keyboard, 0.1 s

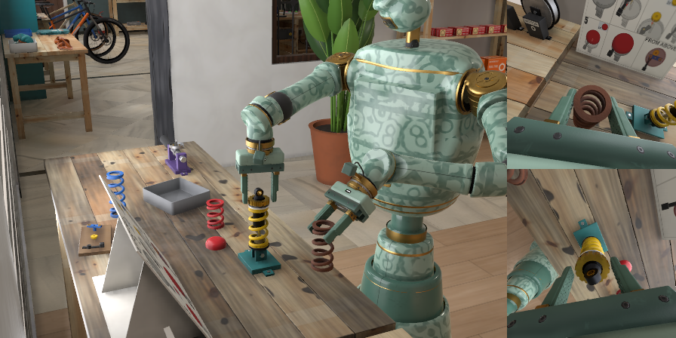R 11 561 1379, -2 100 1, -98 -1 -20, 61. L 147 578 1213, -69 60 -40, -50 1 87, 51. Base. Camera 745, 0 33 94, 100 1 0

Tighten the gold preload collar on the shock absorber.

R> x16 L> x10
